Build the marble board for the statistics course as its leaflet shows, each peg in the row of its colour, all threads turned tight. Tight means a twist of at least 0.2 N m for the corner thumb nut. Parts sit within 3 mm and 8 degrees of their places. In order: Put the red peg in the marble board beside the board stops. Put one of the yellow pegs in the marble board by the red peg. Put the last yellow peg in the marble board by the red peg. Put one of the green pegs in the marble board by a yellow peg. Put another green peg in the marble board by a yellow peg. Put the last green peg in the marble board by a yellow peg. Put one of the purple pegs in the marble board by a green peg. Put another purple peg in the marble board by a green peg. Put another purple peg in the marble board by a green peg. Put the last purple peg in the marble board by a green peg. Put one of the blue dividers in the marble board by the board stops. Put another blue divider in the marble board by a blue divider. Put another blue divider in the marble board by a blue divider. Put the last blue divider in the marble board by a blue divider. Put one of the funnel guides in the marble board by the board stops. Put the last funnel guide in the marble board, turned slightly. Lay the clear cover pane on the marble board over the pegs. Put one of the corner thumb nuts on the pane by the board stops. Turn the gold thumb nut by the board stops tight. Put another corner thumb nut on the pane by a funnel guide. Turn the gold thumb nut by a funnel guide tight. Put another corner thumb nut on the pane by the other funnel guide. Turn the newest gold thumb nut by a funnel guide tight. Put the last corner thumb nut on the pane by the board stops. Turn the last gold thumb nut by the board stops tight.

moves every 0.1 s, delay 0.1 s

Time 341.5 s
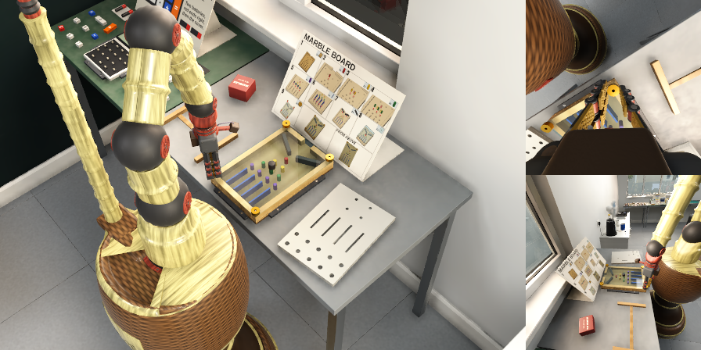C550 R448860556501600500504500600023e437697510

R500499500501559500500
R500499500500559500500
R500499500500559501500
R500499500501559501500
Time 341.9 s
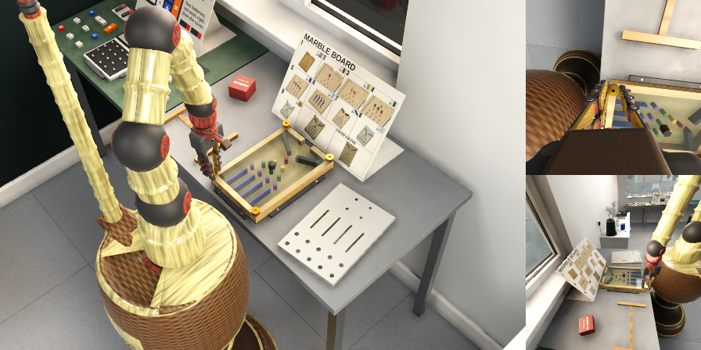C550 R448860556500600500580500560023e437697510

R500499500501559500500
R500499500501559500500
R501499500501559501500
R501499500501559500500
